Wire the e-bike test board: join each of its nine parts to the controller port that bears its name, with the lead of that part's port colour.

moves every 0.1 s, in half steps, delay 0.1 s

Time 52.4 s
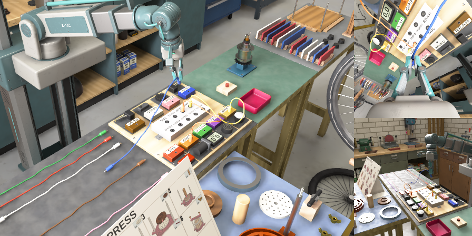C539 R514684540519598502402519501005e483636551

R569570508449474508500
R539602511449474508500
R516620514453476510500
R504616514460480508500
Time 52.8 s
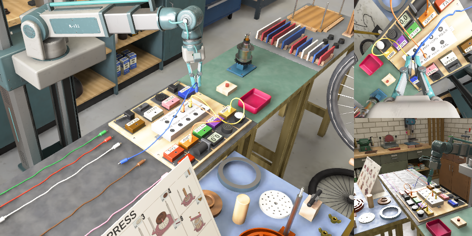C539 R529694542515596474402510480005e497645565

R498598512468484506500
R497566508482490504500
R499540504491494501500
hold
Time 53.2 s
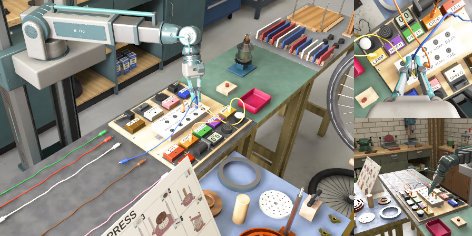C539 R529712544514589456405500469005e497664576

R500506500
hold
hold
R500504500497500501500
R500508500
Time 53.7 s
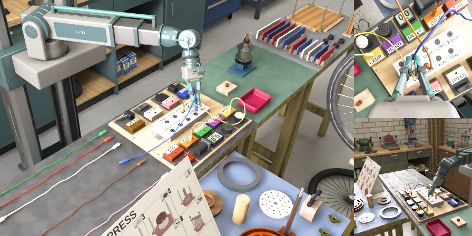C539 R529715544515588455405500468005e497666576

R502514501497500501500
R500516500
R500520500
R500520500
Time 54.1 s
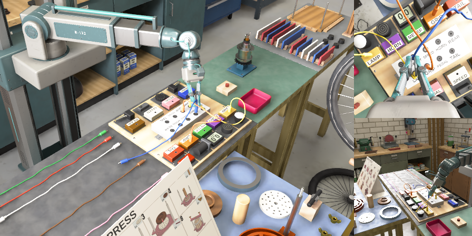C539 R529717544514588454405499468005e497668577

R500522500
R500524500
R500522500
hold
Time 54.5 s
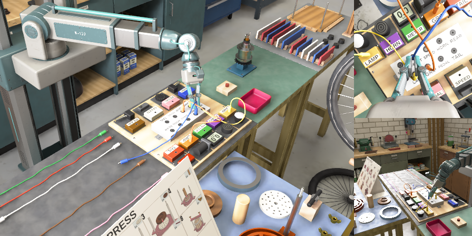C539 R529719544515587453405499468005e497670577

hold
R500508500
R500502500
R500500500
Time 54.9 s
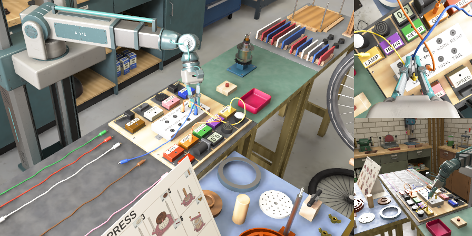C539 R529719544515587453405499468005e497670578

R500498500
hold
hold
hold
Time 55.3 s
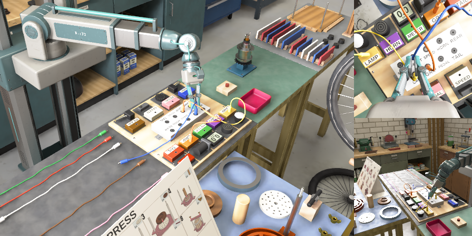C539 R529719544514588454405498468005e497670577

R500498500500500500514
hold
hold
hold
hold
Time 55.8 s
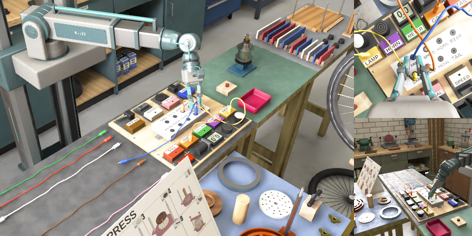C539 R529718544514588454405499468020e497669577

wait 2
R499492504
R496482511
R493460521
R490440530
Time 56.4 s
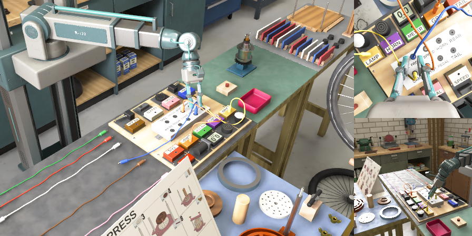C539 R529717545514588454405498468020e497668578

R486418542
R483404551
R482394555499500502500
R478394548501498504500
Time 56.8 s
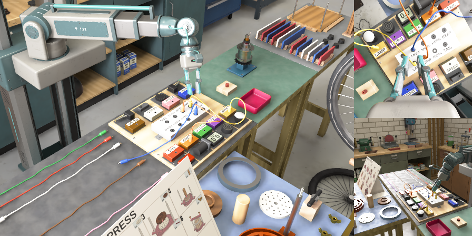C539 R527704551514588454405499468020e495657583

R475408523504490512500
R468428494508482521500
R464456455513472532500
R459478426514464540500
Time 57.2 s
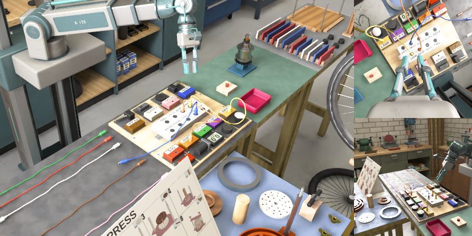C539 R523687557511589457407493463020e492643587

R455494405517460545500
R453500398518458548500
R454502396519456551500
R454504396519456551500
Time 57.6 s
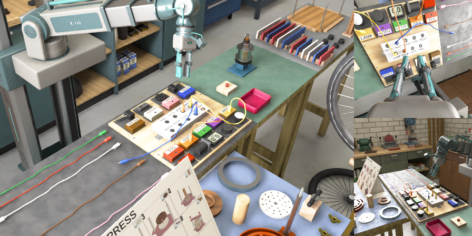C539 R515684542496594467423476441020e494638569

R454506396517456550500
R453508398517456550500
R451518406517456550500
R450530414519456551500
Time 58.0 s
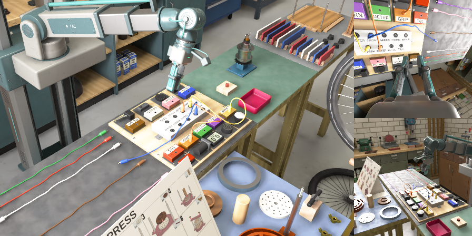C539 R507685524475593474451465420020e499639550

R449550424519456551500
R450564433517454550500
R448578441517454550500
R446584446518454548500
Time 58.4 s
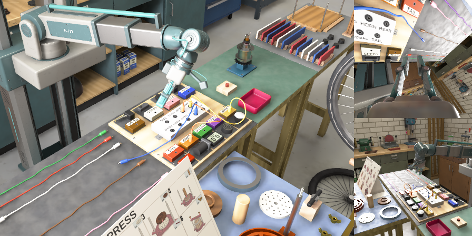C539 R498693509455585475486465407020e502649536

R445588448518456548500
R445588448518456548500
R445588450517456550500
R447586451518458548500
